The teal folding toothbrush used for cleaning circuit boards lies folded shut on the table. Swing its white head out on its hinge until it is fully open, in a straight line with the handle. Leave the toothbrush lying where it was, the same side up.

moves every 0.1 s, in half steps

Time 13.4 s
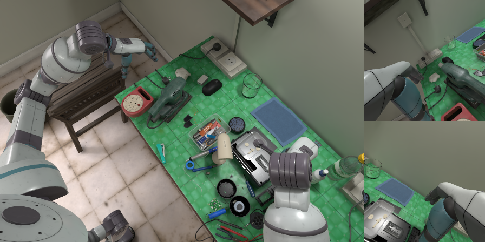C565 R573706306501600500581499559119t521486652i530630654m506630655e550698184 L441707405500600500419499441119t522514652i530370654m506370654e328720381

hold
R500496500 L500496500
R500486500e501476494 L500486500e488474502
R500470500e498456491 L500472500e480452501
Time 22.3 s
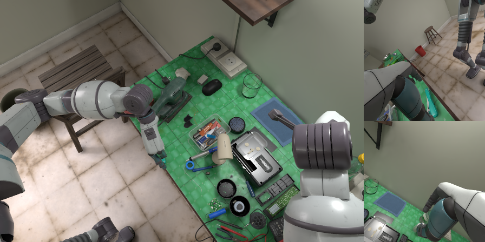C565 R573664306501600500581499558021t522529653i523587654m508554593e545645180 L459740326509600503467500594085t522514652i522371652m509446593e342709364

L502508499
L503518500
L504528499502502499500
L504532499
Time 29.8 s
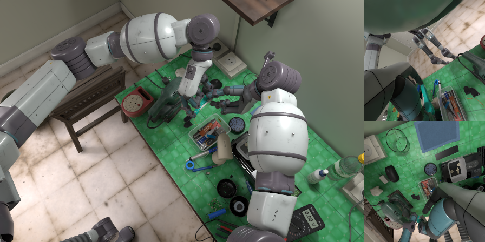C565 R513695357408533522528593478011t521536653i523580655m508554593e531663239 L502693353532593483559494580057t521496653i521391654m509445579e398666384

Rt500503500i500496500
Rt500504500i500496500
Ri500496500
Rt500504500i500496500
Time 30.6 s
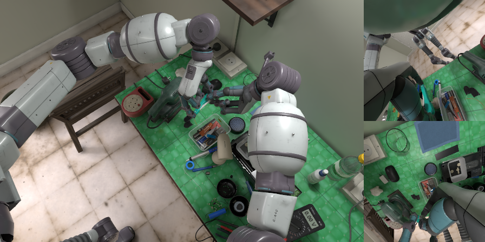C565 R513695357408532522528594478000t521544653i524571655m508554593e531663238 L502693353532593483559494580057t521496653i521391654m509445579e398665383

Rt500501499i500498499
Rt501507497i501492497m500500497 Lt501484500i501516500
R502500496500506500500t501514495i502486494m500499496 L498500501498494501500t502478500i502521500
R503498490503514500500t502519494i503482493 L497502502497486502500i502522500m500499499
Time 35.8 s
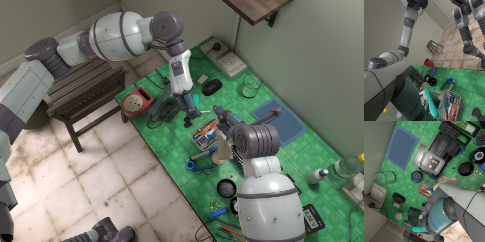C565 R516693344449528582518596479000t522545653i525570655m509556579e539674194 L495690355535593490498512599102t522503653i529380655m506382654e373669387

L500502500506530498500t500489500i500510500m500509500
L500504500507532497500t500489500i500511500m500511500
L502502499507534497500t500489500i500511500m500511500
L501502502509534498500t500489500i500511500m500511500
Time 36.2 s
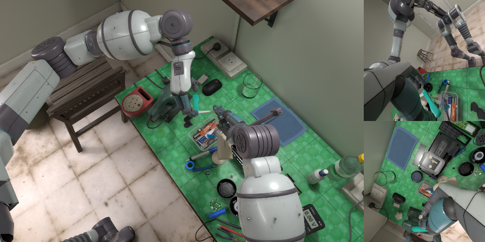C565 R516693344449528582518596479000t522545653i525570655m509556579e539674194 L495691355534593486521507597076t522490653i530394655m506394655e380668387

L500504500510534497500t500489500i500511500m500511500
L502504499510534497500t500490500i500511500m500511500
L502502499510534497500t500491500i500511500m500511500
L502502499510534497500t500491500i500511500m500511500e532488498
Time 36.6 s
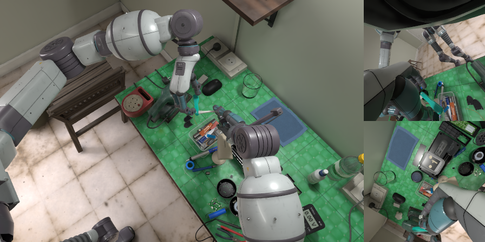C565 R516693344449528582518596479000t522545653i525570655m509556579e539674194 L495691355533593483545500589050t521478653i530407655m506407655e387667386

L501504502510534497500t500491500i500511500m500511500e526480500
L501502502509532495500t500491500i500505500m500505500e521468504
L500502500509532495500t500497500i500504500m500504500e519460505
L500502500510534497500t500497500e519458505
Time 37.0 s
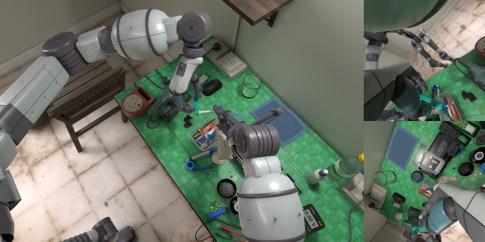C565 R516693344449528582518596479000t522545653i525570655m509556579e539674194 L495692355532593481566492575031t522468653i530416655m506417655e392662386

L502502499512534496500t500499500i500502500e519456505
L503502500511532494500t500494499i500505499m500503499e515452506
R500500500 L501502502511532494500t500498500i500501500m500501500e514454504
L500500500511532494500i500499500m500499500e512456503
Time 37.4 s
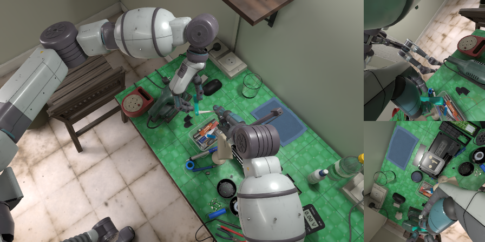C565 R516693344449528582518596479000t522545653i525570655m509556579e539674194 L495693355531593481581484556024t522465653i530420654m506419654e395652387

L500500497512532496500m500499500e512456503
L502502499513532494500m500499500e514454502
L504508499513532494500e513462500
L506510498513532494500e513478497
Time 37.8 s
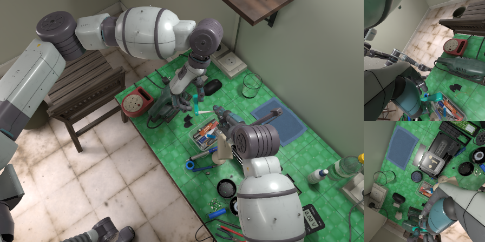C565 R516693344449528582518596479000t522545653i525570655m509556579e539674194 L496693355531593481591477533027t521466653i530418655m506418654e398643388

L505516496512530496500e513484497
L505514496510526497500e512474498
L505512496509520498500e509474498
L503510498506514498500e504486499
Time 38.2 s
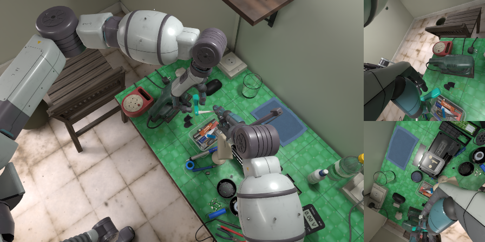C565 R516693344449528581518596479000t522545653i525570655m509556579e539674194 L497697354529594483595473513027t521466653i530418655m506418654e400639387

L502506499503508498500
hold
hold
hold
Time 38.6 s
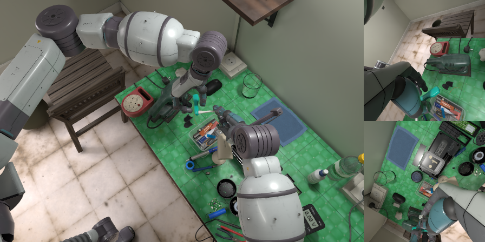C565 R516693344449528582518596479000t522545653i525570655m509556579e539674194 L497697354530594483595471509027t521466653i530418655m506418654e400638387

hold
Lt500497500i500503500m500503500
Lt500495500i500505500m500505500
L498502501501500502500t500495500
L497502500t500495500i500505500m500505500
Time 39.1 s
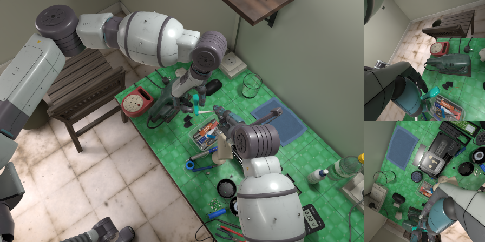C565 R516693344449528582518596479000t522545653i525570655m509556579e539674194 L497697354529594483596472509019t522462653i530422655m506422654e400638387

Lt500496500i500505500m500505500
Lt500496500i500505500m500505500
Lt500495500i500505500m500505500
R500500500500502500500 L498500501500498500500t500501500i500505500m500505500
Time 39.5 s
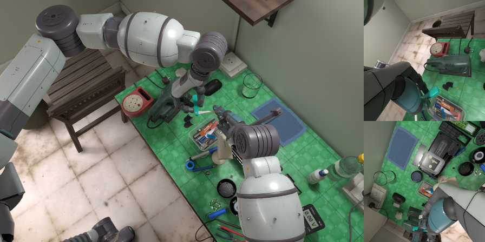C565 R516693344449528582518596479000t522545653i525570655m509556579e539674194 L496698354529594483596472509011t521458654i530427655m506427655e400638387

R499500496502506499500 L498500501498492501500t500495498i500503499m500501499
R498500491503512498500 L497500500497486502500t501485495i500508497m500504498
R495500484505520496500 L494502499493478503500t503473490i500513494m501506496
R494500479506526495500t504511496 L492502499489470506500t504471490i500514494m501508496
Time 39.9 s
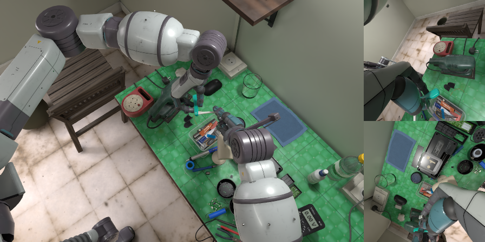C565 R515693342457527586518596479000t522545653i525570655m509556579e539675190 L496698354529594484595474519008t520458653i530431654m506428654e400639387

R491500476508530494500 L489504499488464507500t505472490m501509496
R490500478511532494500 L489504499488464507500m500510496e481508505
R490502478511532494500 L490504500488464507500t506473490e477506506
R488502479509530495500 L492502499489462506500m500511495e477508506
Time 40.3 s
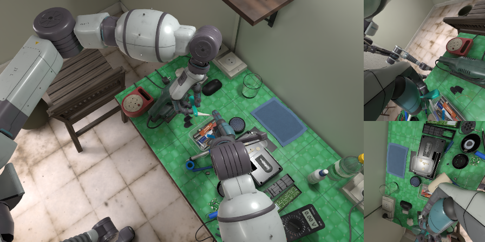C565 R514693338478522595518597482000t522546652i525570655m509556579e538678184 L494698353529594484588481544007t519457653i530431654m506427655e396641388

R485502478508530494500 L490502497488462507500
R484502480508530494500 L490502497487464506500
R482504481511532494500 L492504496487464506500
R482504484511532494500 L493502498487462506500e469506507
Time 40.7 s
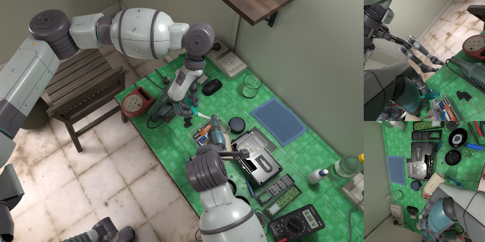C565 R512693334500516599518597485000t523546652i525570655m509556579e535683182 L492698352529594484573489567007t519457653i530431654m506426655e391644389

R480504485509530495500 L492502496488462507500t508473490m501513494
R480504485509530495500 L492500496488462507500
R479506486509530495500 L493502495488464504500
R481504489508526494500 L495502497488468504500
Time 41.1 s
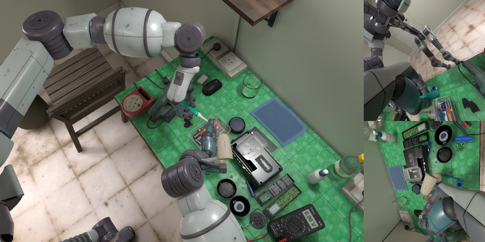C565 R509693331522508597519597487000t523546652i525570655m509556579e531692185 L491699351529594484554498584007t519456653i530431654m506425655e384645391

R485504494506520495500 L496500498491476505500t509474490
R492502496504512499500 L497500500494484502500
R499500498500502500500t502510497i501489496 L500500500499494498500
R506500501497492502500 L499502498502504499500
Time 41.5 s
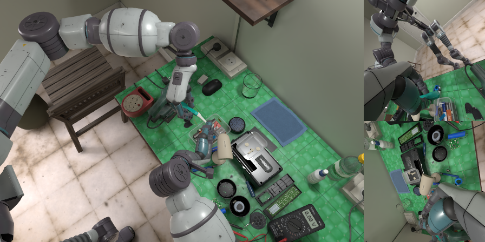C565 R507693330531505595519597489000t523546652i525570655m509556579e529695189 L490699351529594483544502590008t518456652i530431654m506424655e381647391

R512498506495482504500 L499500498504510499500t511474491i499512495m500516493e510492500
R516498508493478503500 L498500497504514499500
R515496506494480502500 L498500497503512498500
R508496504495486504500e513474484 L499502498502508499500
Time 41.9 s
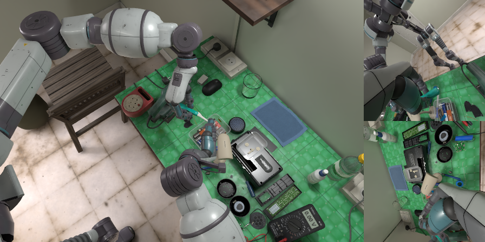C565 R509693332518509598519597487000t522545652i524570655m509556579e532691185 L490699350529594483552499585007t521456653i530430654m506427655e383646391

R504498502e510482490
Re505492493 Li499515494m501511494
R502500499500498500500
hold
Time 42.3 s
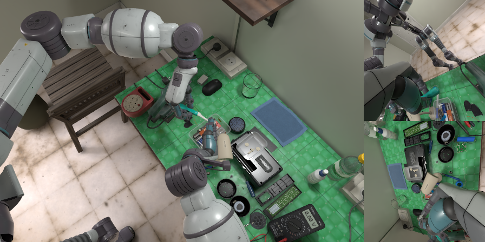C565 R509693332515510598518597487000t522545652i524570655m509556579e533689184 L490699350529594483554499584007t522456653i530429654m506427654e383646391

hold
R502500499t502508498i501492498
Rt501503499i501497499
Rt500499500i500501500
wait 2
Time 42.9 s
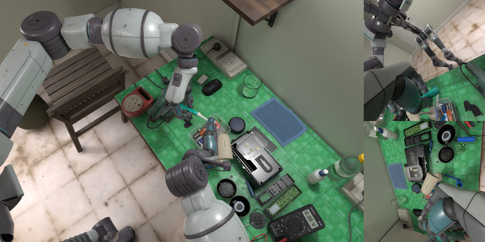C565 R510693332515510598518597487000t522543653i524571655m509556579e533689184 L490699350529594483553499585007t522456653i530429654m507427654e383646391

Rt501500500i500501500
Rt500498500i499503500
Rt500493500i498509500m500498503
Rt500491500i499509500m500499504
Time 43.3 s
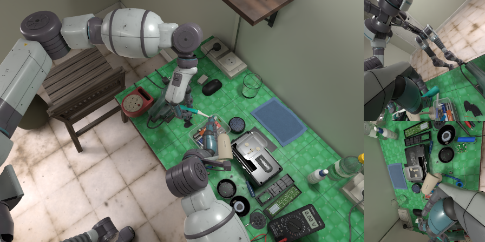C565 R510693332515510598518597487006t522539653i524576655m509555580e533688184 L490699350529594483553499585006t524456653i530428654m507429653e383646391

Rt499494500m500499509
Rt500498500m500501506
Rm500500504
Rm500500503 Lt504475490m500509496
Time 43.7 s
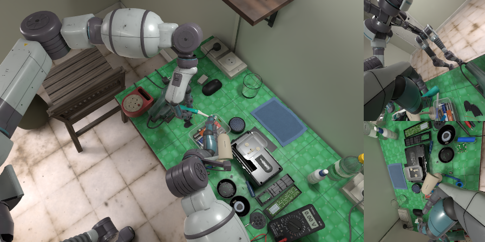C565 R510693332515510598518597487012t522535653i523581655m509555587e533688184 L490699350529594483553499585006t524456653i530428654m507429653e383646391

R499500496m500500503
R498498488
R498496476m500500503
R499494460 L498500497
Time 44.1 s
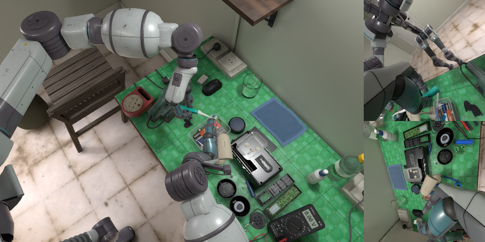C565 R509692328515510598518597487012t522535653i523581655m509555591e533688181 L490699350529594483553499585006t524456653i530428654m506429653e383646391

R511488440m500500502 L488500489503504500500
R524480424m500500502 L475500479504508502500t503475490
R538472419e504454402 L455500459508516507500e490488503
R544470421e503446401 L437502443512524508500e490486503
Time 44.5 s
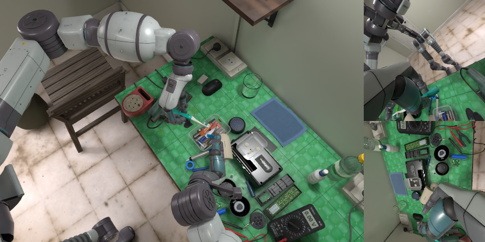C565 R515688313515510598518597487012t522535653i523581655m509555593e533683165 L483699344525596485560497580006t524456653i530428654m506429653e381645391

R543472432 L431512440513530510500e498490501
R536478443 L434526443514532512500e507500499
R526484462 L442544449514532512500e517508496
R518492478 L449560456514532512500e528516493
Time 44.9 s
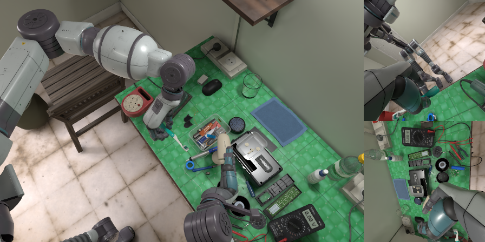C565 R522683302515510598518597487012t522535653i523581655m509555593e533674149 L469706333515598491577494563006t524456653i530428654m506429653e381644391

R508496491 L461574464514532514500e537524491
L472584471514532514500t502475490e548528487
L481594479514532512500e552534484
R500502500 L488602484513528510500e550540483
